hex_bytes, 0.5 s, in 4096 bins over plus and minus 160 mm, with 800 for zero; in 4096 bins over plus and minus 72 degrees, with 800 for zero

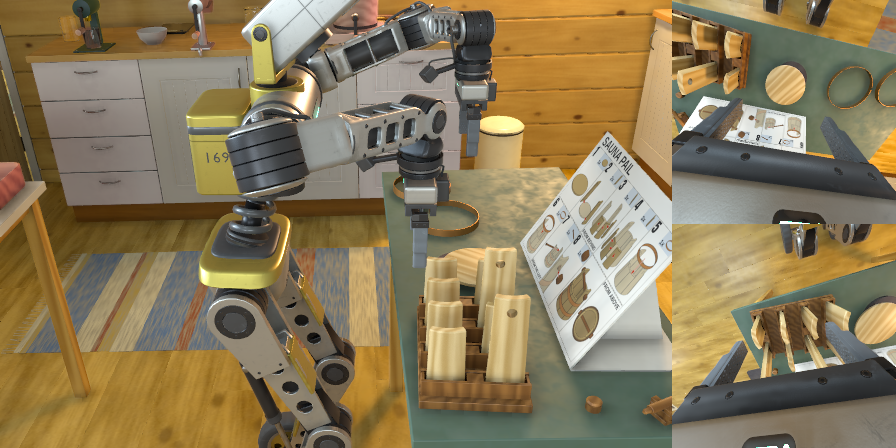R 114 528 919, 0 100 0, 7 0 100, 110. L 239 461 1195, 0 100 0, 5 0 100, 110. Base. Camera 1581, -2 47 88, 100 4 0

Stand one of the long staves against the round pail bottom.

7CA7318047AD7E88A8000800800800800800800000800800800
